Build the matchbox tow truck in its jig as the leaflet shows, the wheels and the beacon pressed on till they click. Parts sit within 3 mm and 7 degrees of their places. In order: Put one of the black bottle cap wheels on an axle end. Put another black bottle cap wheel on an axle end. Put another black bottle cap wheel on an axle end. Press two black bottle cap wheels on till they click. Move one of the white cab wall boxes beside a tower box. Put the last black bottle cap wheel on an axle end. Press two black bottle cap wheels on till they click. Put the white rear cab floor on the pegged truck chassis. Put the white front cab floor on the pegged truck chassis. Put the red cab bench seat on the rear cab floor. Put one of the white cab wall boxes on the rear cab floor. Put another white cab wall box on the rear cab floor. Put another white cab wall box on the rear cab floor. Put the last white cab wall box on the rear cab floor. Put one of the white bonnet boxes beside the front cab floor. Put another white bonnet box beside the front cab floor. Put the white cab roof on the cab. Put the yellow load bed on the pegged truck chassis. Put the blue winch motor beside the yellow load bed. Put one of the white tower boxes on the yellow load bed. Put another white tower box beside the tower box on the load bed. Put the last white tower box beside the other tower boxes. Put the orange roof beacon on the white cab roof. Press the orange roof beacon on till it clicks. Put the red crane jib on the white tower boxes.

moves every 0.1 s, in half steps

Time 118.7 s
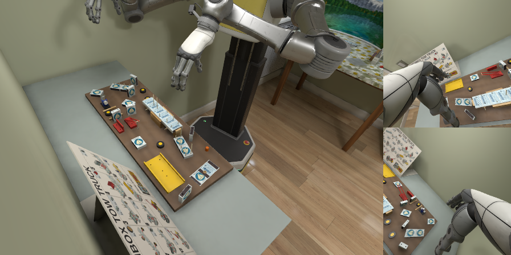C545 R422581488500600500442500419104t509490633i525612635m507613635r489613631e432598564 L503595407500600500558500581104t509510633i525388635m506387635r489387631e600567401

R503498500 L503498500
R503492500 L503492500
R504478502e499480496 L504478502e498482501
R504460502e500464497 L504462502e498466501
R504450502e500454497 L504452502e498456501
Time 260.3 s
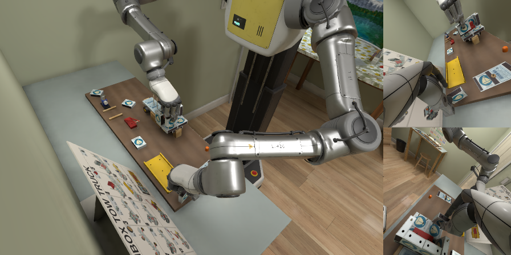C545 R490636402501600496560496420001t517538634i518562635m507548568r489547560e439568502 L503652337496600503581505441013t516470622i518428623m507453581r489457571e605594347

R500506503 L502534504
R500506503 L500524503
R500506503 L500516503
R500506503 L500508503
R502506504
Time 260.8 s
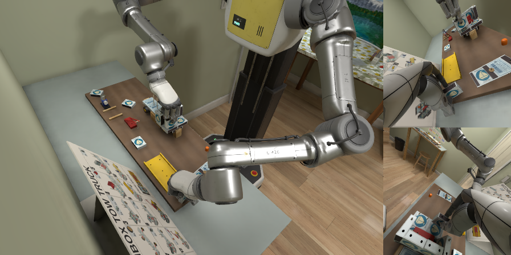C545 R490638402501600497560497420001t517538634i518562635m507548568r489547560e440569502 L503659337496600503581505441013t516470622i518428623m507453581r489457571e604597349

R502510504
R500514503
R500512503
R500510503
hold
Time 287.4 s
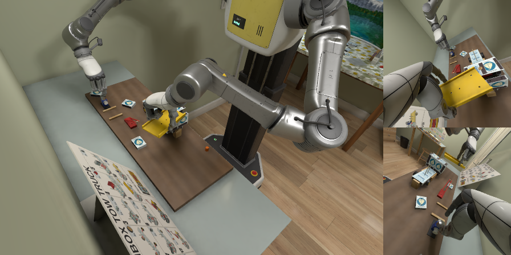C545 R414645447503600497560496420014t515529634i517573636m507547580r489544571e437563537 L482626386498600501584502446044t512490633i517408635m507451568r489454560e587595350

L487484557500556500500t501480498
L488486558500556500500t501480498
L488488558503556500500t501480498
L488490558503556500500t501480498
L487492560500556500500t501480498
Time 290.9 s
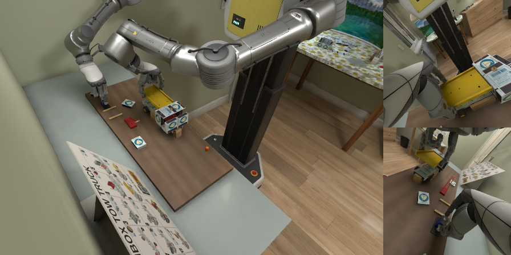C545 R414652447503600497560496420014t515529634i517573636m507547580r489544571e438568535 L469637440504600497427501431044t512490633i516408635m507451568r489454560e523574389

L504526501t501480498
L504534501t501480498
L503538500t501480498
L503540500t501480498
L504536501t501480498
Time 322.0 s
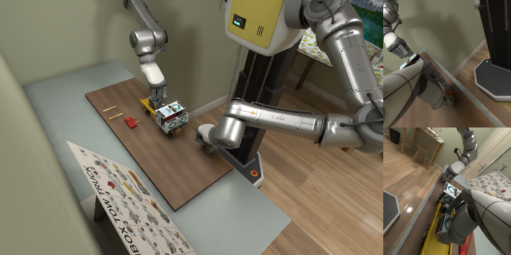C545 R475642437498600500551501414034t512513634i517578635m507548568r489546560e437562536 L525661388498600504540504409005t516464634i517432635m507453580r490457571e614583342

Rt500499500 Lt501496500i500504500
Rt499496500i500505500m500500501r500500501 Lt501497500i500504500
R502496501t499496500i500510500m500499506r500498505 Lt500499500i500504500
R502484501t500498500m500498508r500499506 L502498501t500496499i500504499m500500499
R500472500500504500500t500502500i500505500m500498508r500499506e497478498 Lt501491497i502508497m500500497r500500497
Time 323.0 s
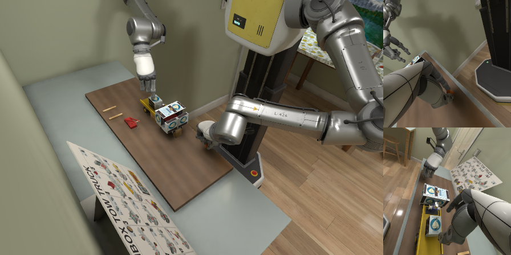C545 R468632434506600501516500401037t513514634i516588635m506547579r489543571e437561541 L525655388498600504541504409000t517461634i518436635m507453574r490457566e614581342

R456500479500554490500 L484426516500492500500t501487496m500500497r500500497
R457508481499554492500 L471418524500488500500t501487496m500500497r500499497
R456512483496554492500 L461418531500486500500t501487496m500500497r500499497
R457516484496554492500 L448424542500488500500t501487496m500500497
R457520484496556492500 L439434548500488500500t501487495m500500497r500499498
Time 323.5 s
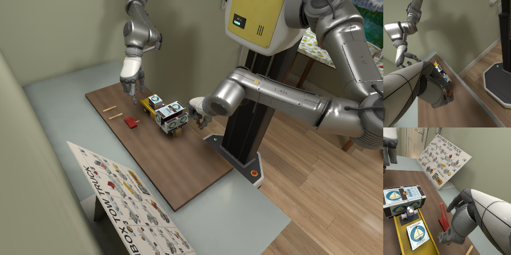C545 R456634428514599495466500406037t513514634i516588635m506547580r489543571e440573542 L514635396498600503551504414000t517461634i518436635m507453570r490456562e608575339

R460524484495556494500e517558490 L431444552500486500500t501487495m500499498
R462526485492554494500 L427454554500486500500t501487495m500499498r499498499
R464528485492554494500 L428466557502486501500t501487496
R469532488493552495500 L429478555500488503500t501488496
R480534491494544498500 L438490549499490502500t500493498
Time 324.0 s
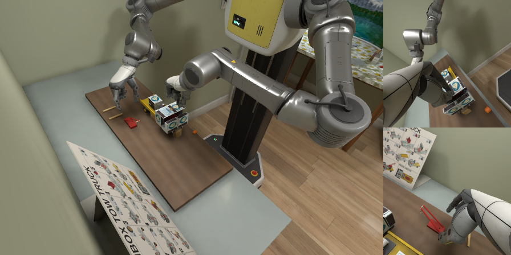C545 R445642424515597481426499433037t513514634i516588635m506547580r489543571e446589540 L495625410498600503561504421000t518454632i518442633m507452567r489453560e587578342

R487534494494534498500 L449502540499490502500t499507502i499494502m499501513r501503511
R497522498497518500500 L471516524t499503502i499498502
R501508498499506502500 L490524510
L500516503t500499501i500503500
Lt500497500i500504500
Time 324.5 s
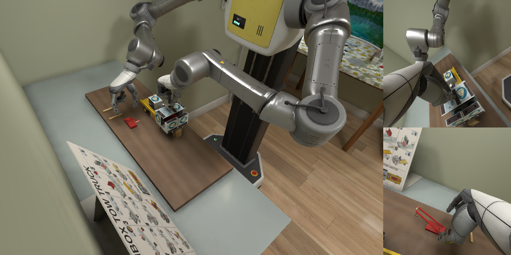C545 R444646423513597477418498442037t513514634i516588635m506547580r489543571e450596538 L489629415498600503564504423000t517457634i518441635m506453580r490456571e579583346

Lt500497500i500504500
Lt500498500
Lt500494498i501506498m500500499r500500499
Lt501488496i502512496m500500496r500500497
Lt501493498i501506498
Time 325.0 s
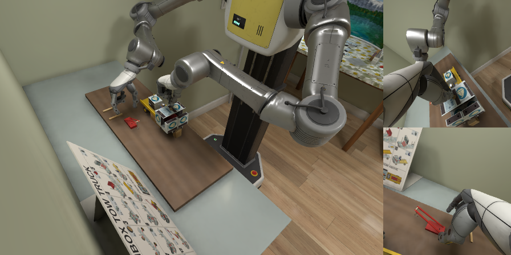C545 R444646423513597477418497442037t513514634i516588635m506547580r489543571e450596538 L489629415497600503563504423000t518455634i518444636m506453578r490456569e579583346

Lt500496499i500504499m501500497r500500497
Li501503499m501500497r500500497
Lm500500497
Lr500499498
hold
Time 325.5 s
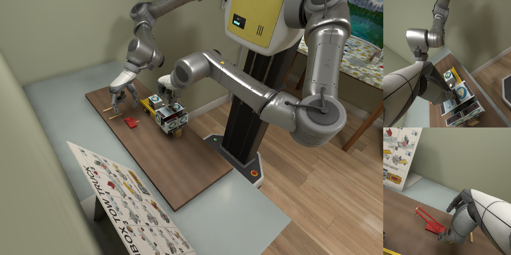C545 R444646423513597477418497442037t513514634i516588635m506547580r489543571e450596538 L489629415497600503563504423000t518455634i518443636m507453574r490456565e579583346

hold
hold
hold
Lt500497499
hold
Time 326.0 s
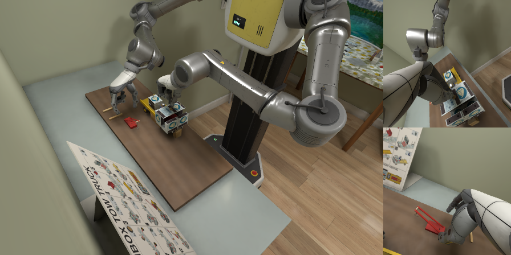C545 R444646423513597477418497442037t513514634i516588635m506547580r489543571e450596538 L489629415497600503563504423000t518456634i518443636m507453574r490455565e579583346

R503496502 L504496498i500503499
R501488508502498501500 L512490486t500502499i500498499m500500502r500500502
R503478517503496502500 L525482471t498511500i498490500m500500505r500501504
R505476528505494503500 L538476453498500503500t497515500i498485500m500500506r500501506
R504478540507494505500 L548476436495498504500m500500502
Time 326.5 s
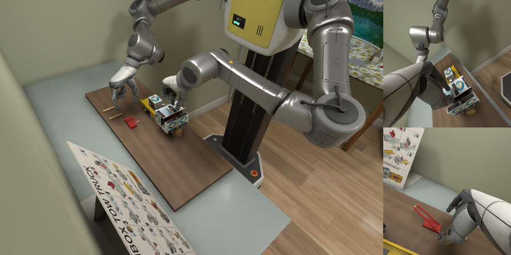C545 R444642427512597480420497440037t513514634i516588635m506547580r489543571e449593541 L494625407496600502564504423009t516467634i517432636m507453579r490456570e585579343

R503482551508492506500 L553484422491498509500m500500502
R502486560511490505500 L554494413489496512500
R502492566511488505500 L554508411486496512500
R501494564510488507500 L550518413485496514500
R501498564510488507500e499460546 L547526410485496514500
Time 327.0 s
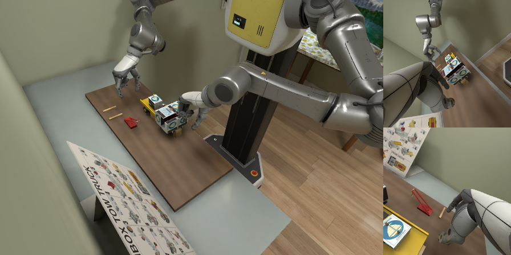C545 R444640444507599490427498432037t513514634i516588635m506547580r489543571e448585554 L507626383484598490566503425015t515471634i516428636m507453580r490456571e610572339

R501500564510488507500 L545528412484494513500
R502502560510490507500 L544532411484496513500
R502506556510490507500 L541534414487496511500
R502510548508492506500 L537532421491498509500t500499500
R502512538507494505500 L531528432494498505500
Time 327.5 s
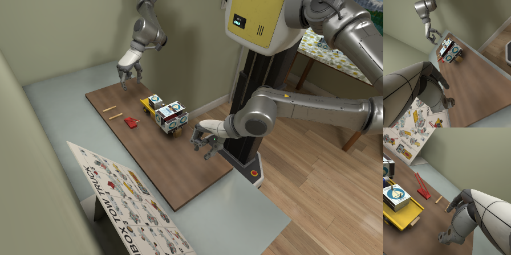C545 R444642459501600498433499426037t513514634i516588635m506547580r489543571e450577566 L517635359475595479568502427014t515471634i516428636m507453580r490456571e629567340

R502514528505496503500 L525522447
R501516520503496502500 L518514464
L508506481
R501502506 L503500495
hold
hold
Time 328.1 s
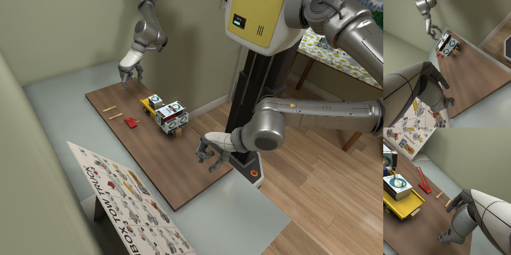C545 R444644462500600500435500424037t513514634i516588635m506547580r489543571e451576569 L520638352475594478568502427014t515470634i516428636m507453580r490456571e632565341

hold
hold
B496500500
B486500500
B472500500
B459501500
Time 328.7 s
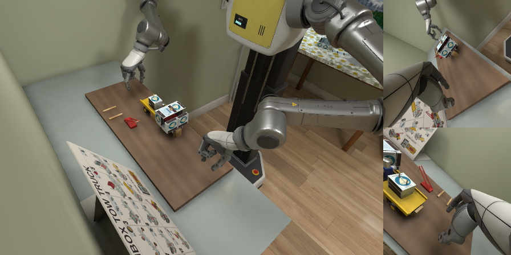C545 R448645465500600501435501424037t513514634i516588635m506547580r489543571e456576573 L524638355475594479568502427014t515470634i516428636m507453580r490456571e637564345

B449501500
B442500500
B438500500
R497502498 B438501500
B443501500
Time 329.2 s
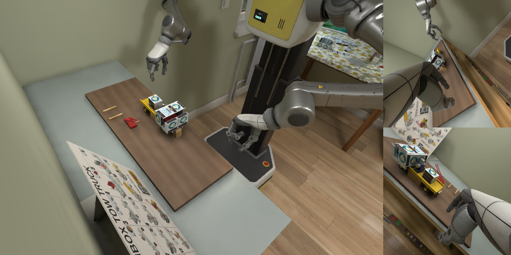C545 R473644485500600500435500424037t513514634i516588635m506547580r489543571e480576592 L549637376475594478568502427014t515470634i516428636m507453580r490456571e661565364

B450500500
L498502499 B460500500
B473500500
B487500500
hold
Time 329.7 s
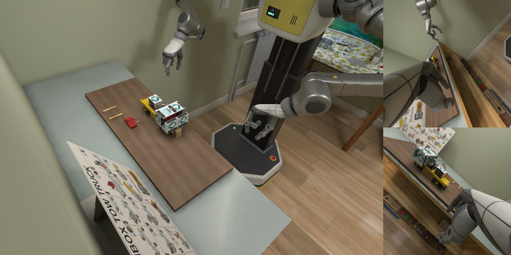C545 R488644497499600500435499424037t513514634i516588635m506547580r489543571e494576603 L564637387474594478568502427014t515470634i516428636m507453580r490456571e675565375

hold
hold
hold
hold
hold
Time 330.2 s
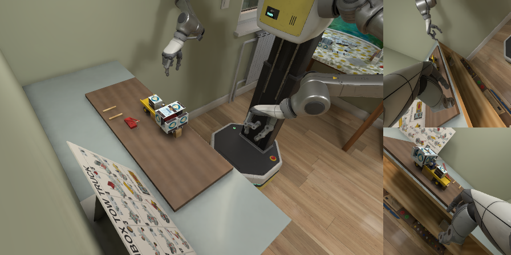C545 R487644496500600500435500424037t513514634i516588635m506547580r489543571e494576603 L563638387475594478568502427014t515470634i516428636m507453580r490456571e675565375

hold
hold
hold
hold
R503500502 L503500502
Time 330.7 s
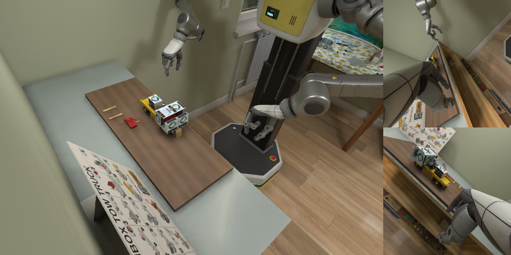C545 R487644496500600500435500424037t513514634i516588635m506547580r489543571e494576603 L563638387475594478568502427014t515470634i516428636m507453580r490456571e675565375

R503506502e500508497 L503506502e496510499
R502514501e500516497 L502514501e496518499
R500520500e498524499 L500520500e496524499
R500526500e498530499 L500526503e497530498
R502532501e498534499 L500532503e498536499
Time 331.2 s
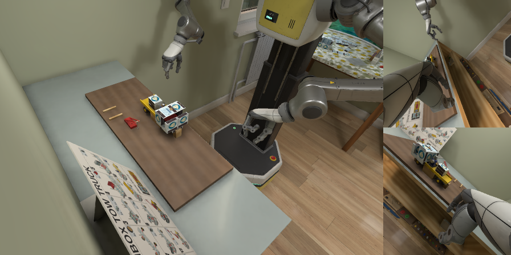C545 R487649496500600500435500424037t513514634i516588635m506547580r489543571e494581603 L563643387475594478568502427014t515470634i516428636m507453580r490456571e675569375

R502538504e500538497 L502536501e497540500
R500542503e501544498 L502542501e496544499
R502550501e501550496 L502550501e496550499
R502550501e501550496 L502550501e496550499
R502542501e500544497 L502542501e497544500
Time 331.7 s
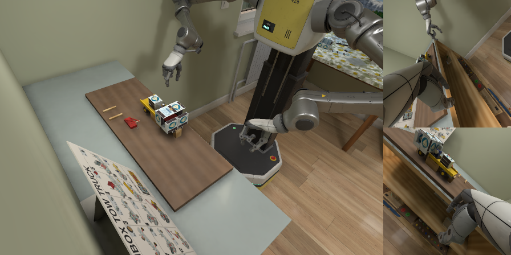C545 R487662496500600500435500424037t513514634i516588635m506547580r489543571e494593603 L563655387475594478568502427014t515470634i516428636m507453580r490456571e675581375

R502536501e500540497 L502536501e497542500
R502534501e498538496 L502532504e498538499
R502538501e498542496 L503538502e496542499
R502542501e500544497 L502542501e496546499
R502540501e500542497 L500540500e496544499
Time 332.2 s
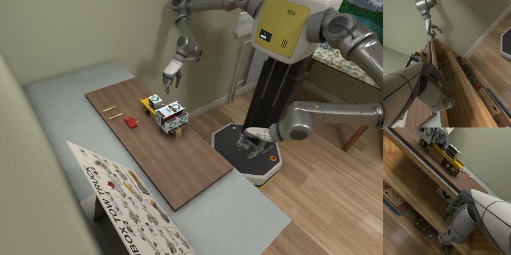C545 R487672496500600500435500424037t513514634i516588635m506547580r489543571e494604603 L563666387475594478568502427014t515470634i516428636m507453580r490456571e675592375

R502536501e500540497 L502536501e496540499
R502534501e500538497 L502536501e498540499
R502536501e498538496 L502536501e496540499
R502538501e498540496 L500536503e496540499
R500538500e498540499 L500536503e497540498
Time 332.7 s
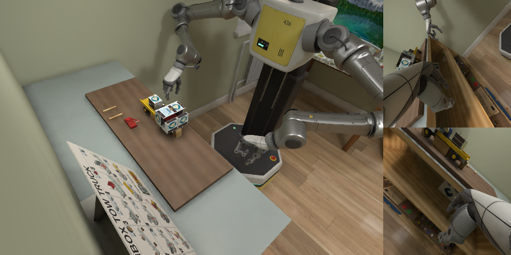C545 R487683496500600500435500424037t513514634i516588635m506547580r489543571e494614603 L563676387475594478568502427014t515470634i516428636m507453580r490456571e675603375

R502540501e500544497 L502540501e497544500
R502540501e500542497 L502542501e497544500
R502536501e498538499 L502536501e497540500
R502534501e498538499 L502534501e498538499
R500540503e500544497 L502540501e497542500
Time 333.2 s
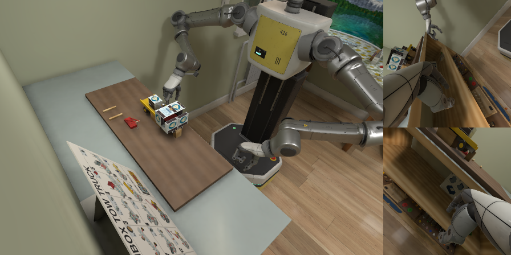C545 R487693496500600500435500424037t513514634i516588635m506547580r489543571e494625603 L563687387475594478568502427014t515470634i516428636m507453580r490456571e675613375

R500542503e500544497 L502542501e496544499
R500540500e500542497 L502540501e497544500
R500534500e498538496 L502534501e497540500
R502534501e498538499 L500534503e496538499
R502540501e500542497 L500540503e496542499
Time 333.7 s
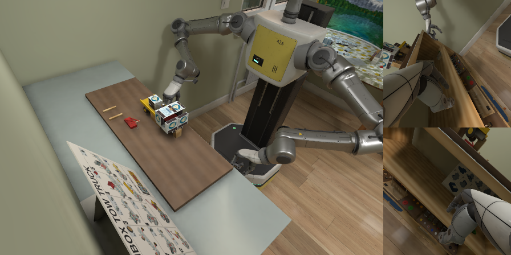C545 R487704496500600500435500424037t513514634i516588635m506547580r489543571e494635603 L563698387475594478568502427014t515470634i516428636m507453580r490456571e675624375

R502542501e500542497 L502540501e497544500
R502538501e500540497 L502538501e497542500
R502532501e498536499 L502532501e497536498
R502536501e498540499 L502536501e497540498
R502544501e500546497 L502542501e497546500
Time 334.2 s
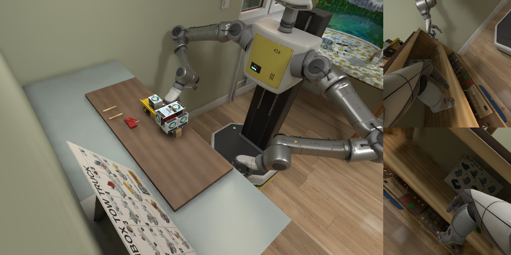C545 R487715496500600500435500424037t513514634i516588635m506547580r489543571e494646603 L563708387475594478568502427014t515470634i516428636m507453580r490456571e675635375

R502540501e500542497 L500540500e497544500
R500538500e500540497 L500538500e496540499
R500538500e500540497 L502538501e496540499
R502534501e498538499 L500534503e498538499
R502538501e498540499 L502538501e498542499
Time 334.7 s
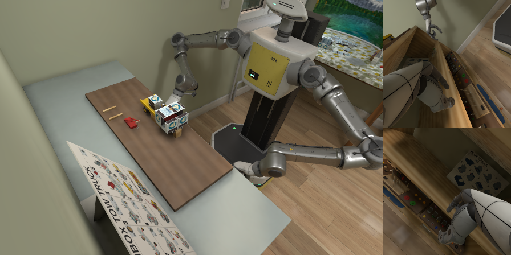C545 R487726496500600500435500424037t513514634i516588635m506547580r489543571e494657603 L563719387475594478568502427014t515470634i516428636m507453580r490456571e675645375

R500540503e498542499 L502540501e498544499
R502542501e500546500 L500542500e497546500
R500540500e500544497 L500540500e497544500
R502540501e500542497 L502538501e497542500
R502536501e498540499 L500536503e498540499
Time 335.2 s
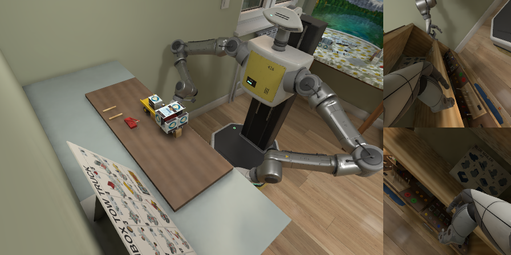C545 R487737496500600500435500424037t513514634i516588635m506547580r489543571e494668603 L563730387475594478568502427014t515470634i516428636m507453580r490456571e675657375

R502532501e498538499 L502534501e498538499
R500528500e497532498 L502528501e498536499
R502522501e497524498 L502520501e498526499
R502514501e498518499 L502514501e498518499
R500506503 L500508500
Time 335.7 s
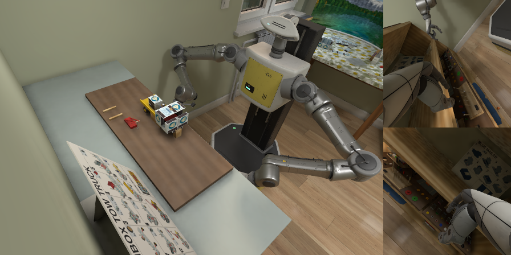C545 R487744496500600500435500424037t513514634i516588635m506547580r489543571e494676603 L563737387475594478568502427014t515470634i516428636m507453580r490456571e675664375

hold
L500500503
hold
R500500500
hold
R502502501
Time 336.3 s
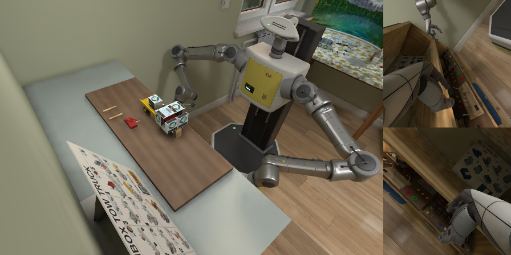C545 R487744496500600500435500424037t513514634i516588635m506547580r489543571e494676603 L563738387475594478568502427014t515470634i516428636m507453580r490456571e675665375

R502508501e500510497 L500506500e498510499
R502516501e500520497 L502516501e498520499
R500526500e500528497 L502526501e498530499
R500534500e500536497 L500534500e497536500
R502542501e501542498 L500542500e497544500
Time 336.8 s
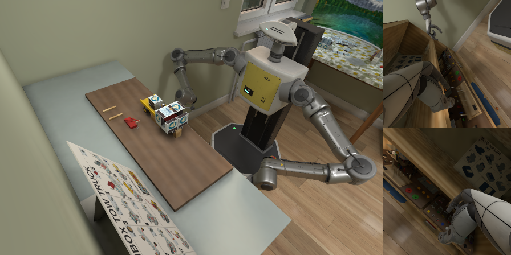C545 R487751496500600500435500424037t513514634i516588635m506547580r489543571e494682603 L563745387475594478568502427014t515470634i516428636m507453580r490456571e675670375

R502546501e501546498 L502548501e497546500
R502546501e501546498 L502546501e497546500
R500542500e500544497 L502540501e497542500
R500538500e500542497 L502538501e498542499
R500538500e498542499 L502540501e498542499
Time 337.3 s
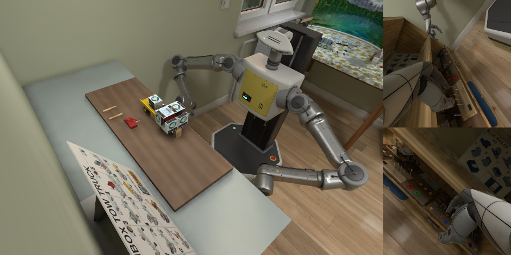C545 R487763496500600500435500424037t513514634i516588635m506547580r489543571e494693603 L563757387475594478568502427014t515470634i516428636m507453580r490456571e675682375

R502540501e498544499 L500540500e498544499
R502546501e501548498 L500544500e497548500
R502540501e500542497 L500538500e497544500
R500538500e500540497 L502538501e497542500
R500538500e500540497 L502538501e498540499
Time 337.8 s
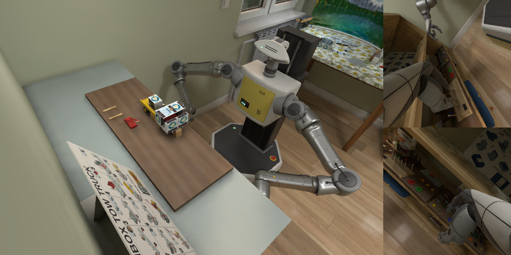C545 R487775496500600500435500424037t513514634i516588635m506547580r489543571e494705603 L563768387475594478568502427014t515470634i516428636m507453580r490456571e675693375

R502538501e498540499 L500540503e498540499
R502540501e498542499 L500540500e498544499
R500542500e500546500 L500542500e498546499
R500542500e501546498 L502542501e497546500
R502538501e500542500 L502538501e498542499
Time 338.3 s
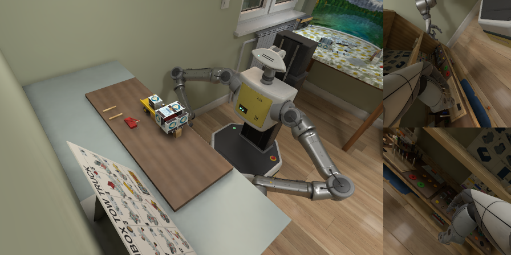C545 R487786496500600500435500424037t513514634i516588635m506547580r489543571e494716603 L563780387475594478568502427014t515470634i516428636m507453580r490456571e675705375

R502540501e498542499 L500540500e498544499
R500544500e500546497 L500544500e497546500
R500542500e501544498 L500542503e497544500
R500536500e500538500 L502536501e498538499
R500534500e498538499 L502534501e498538499
